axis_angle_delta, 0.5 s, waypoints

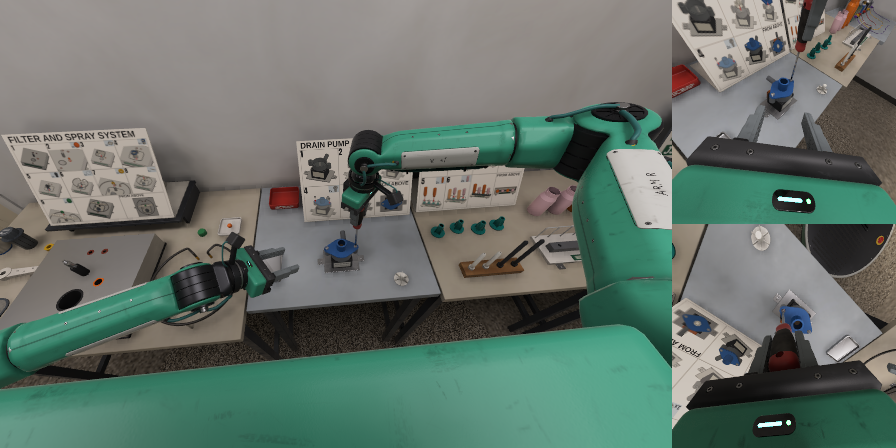R 542 -107 1100, 1 1 -100, -76 65 0, 33. L 438 90 1074, 48 -72 -50, -83 -56 1, 55. Base. Head -5 53. Camera 130 -6 1620, 60 -6 -80, -9 -100 0

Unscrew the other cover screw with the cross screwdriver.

right position: 0.1 -0.2 0.0; rotation: 0.00 0.00 -1.00 56.1; gripper: 0.0
left position: -0.1 0.0 0.0
base: 0.0 0.0 0.0
head: -0.2 -0.1
